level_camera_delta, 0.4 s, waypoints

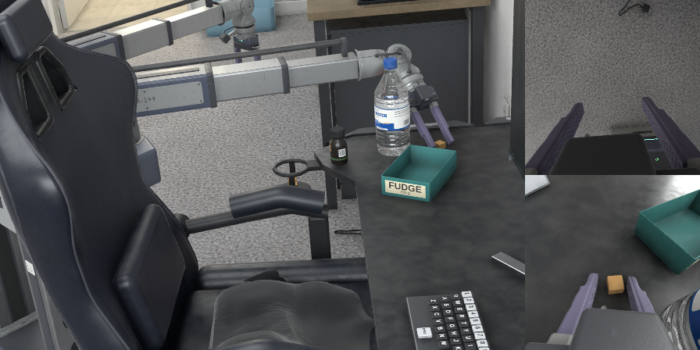R 335 857 1888, 30 64 -70, -92 0 -40, 40. L -135 941 2721, 0 100 0, 68 0 -73, 80. Camera 1633, -4 43 90, 100 10 0

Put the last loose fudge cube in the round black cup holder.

R500500500500500500496 L500500500500500500500
